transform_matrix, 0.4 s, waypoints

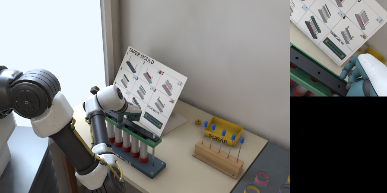R 368 -367 940, 1 3 -100, 80 -60 -1, 19, tips 17 23 107, 17 70 108, 6 43 68, -10 41 58, -22 40 52. Base. Camera -586 -458 1729, 83 2 -56, 3 -100 1
matrix: 0.602 0.798 0.010 0.368 0.798 -0.602 0.033 -0.367 0.032 -0.011 -0.999 0.940; gripper: 0.019; thumb: 0.017 0.023 0.107; index: 0.017 0.070 0.108; middle: 0.006 0.043 0.068; ring: -0.010 0.041 0.058; little: -0.022 0.040 0.052
base: 0.000 0.000 0.000

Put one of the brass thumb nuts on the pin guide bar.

matrix: 0.609 0.793 0.010 0.382 0.792 -0.609 0.025 -0.360 0.026 -0.008 -1.000 0.962; gripper: 0.024; thumb: 0.016 0.018 0.106; index: 0.016 0.076 0.107; middle: 0.006 0.044 0.074; ring: -0.010 0.041 0.063; little: -0.021 0.039 0.060
